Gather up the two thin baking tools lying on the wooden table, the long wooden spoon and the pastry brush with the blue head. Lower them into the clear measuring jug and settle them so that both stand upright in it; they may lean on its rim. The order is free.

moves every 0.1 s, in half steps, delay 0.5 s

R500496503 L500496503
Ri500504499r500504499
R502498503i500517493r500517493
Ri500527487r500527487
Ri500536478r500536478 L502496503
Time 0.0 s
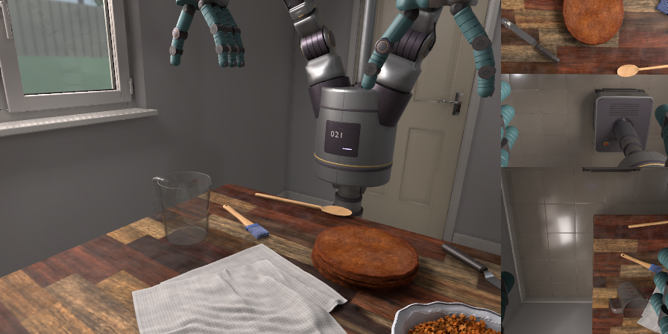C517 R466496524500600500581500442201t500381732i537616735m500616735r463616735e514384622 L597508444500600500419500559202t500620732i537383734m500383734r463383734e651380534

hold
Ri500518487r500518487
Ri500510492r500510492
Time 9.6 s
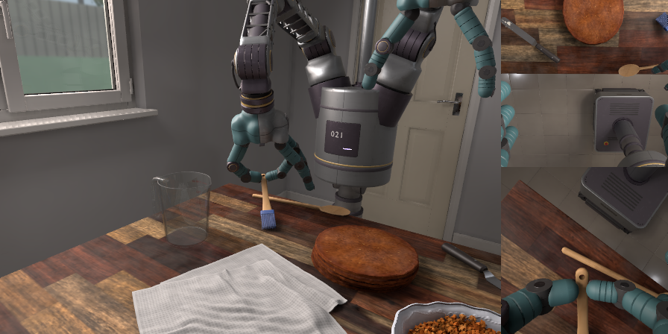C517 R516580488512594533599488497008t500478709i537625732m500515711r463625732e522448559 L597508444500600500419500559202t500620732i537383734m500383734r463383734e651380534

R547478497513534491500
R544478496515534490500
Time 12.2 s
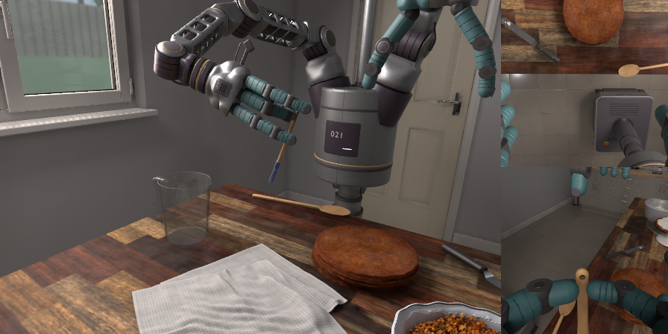C517 R529529464592534482482496402008t500478709i537624732m500515711r463625732e494461577 L597508444500600500419500559202t500620732i537383734m500383734r463383734e652380534

R407472482490536482500
R408476486489536484500
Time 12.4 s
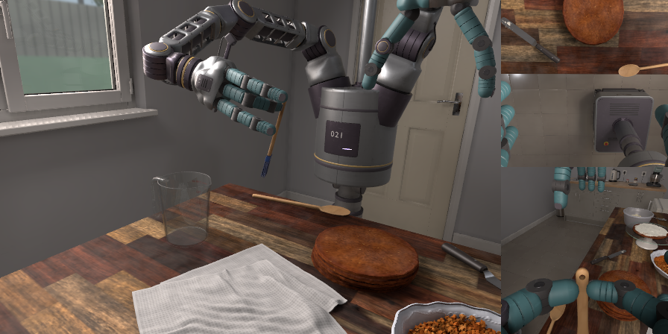C517 R520523461592527470470496405008t500478709i537624732m500515711r463625732e489462581 L597508444500600500419500559202t500620732i537383734m500383734r463383734e652380534

R410480490490538485500
R411484491490538485500
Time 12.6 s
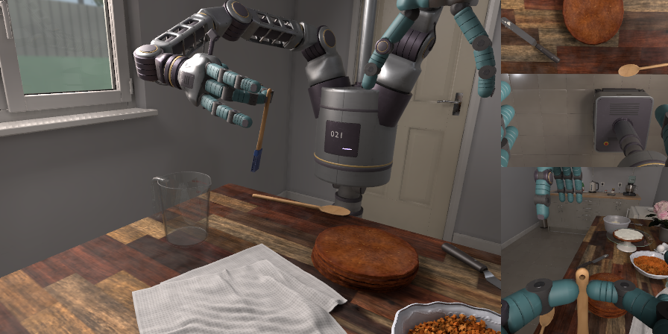C517 R510518457589520459458498409008t500478709i537624732m500515711r463625732e485463586 L597508444500600500419500559202t500620732i537383734m500383734r463383734e652380534

R414488496488538486500
R420496497488536489500
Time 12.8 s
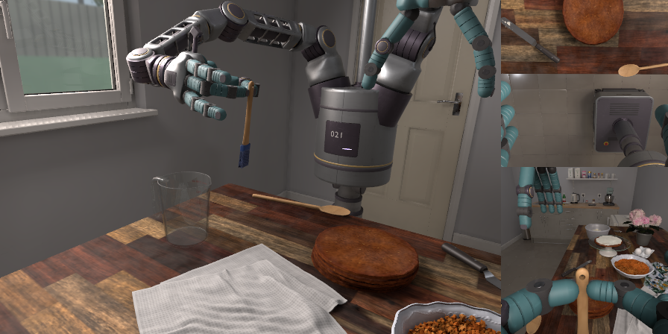C517 R500514454584513447447499415008t500478709i537624732m500515711r463625732e482464590 L597508444500600500419500559202t500620732i537383734m500383734r463383734e652380534

R428502502489536491500
R436508503489534491500
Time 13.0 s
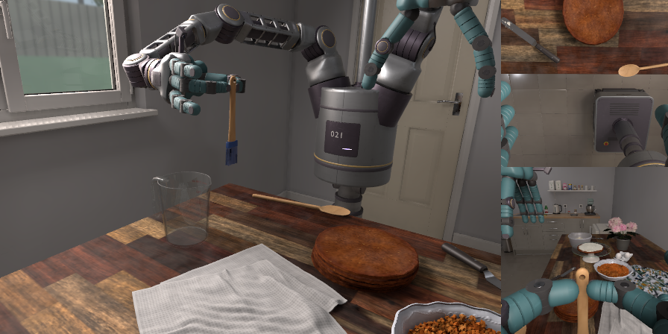C517 R490512452577506437437499422008t500478709i537624732m500515711r463625732e478465596 L597508444500600500419500559202t500620732i537383734m500383734r463383734e652380534

R450508505490528492500
R466508504494520495500
